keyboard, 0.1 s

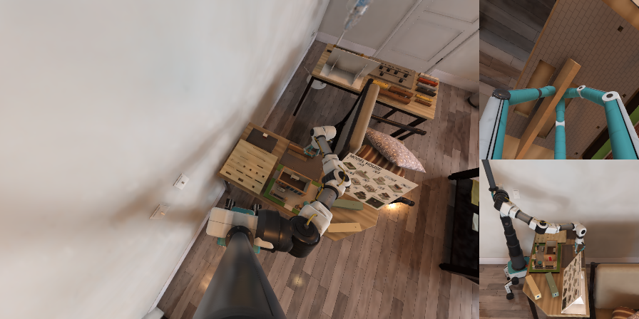R 537 1172 502, -5 100 -8, -49 -9 -87, 7, tips 0 -13 198, 5 6 196, -6 6 196. Base. Camera 1212, -1 93 36, 100 1 0

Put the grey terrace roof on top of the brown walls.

> z25 thumb 0 3 -2 index -3 -2 -3 middle 4 -2 -3
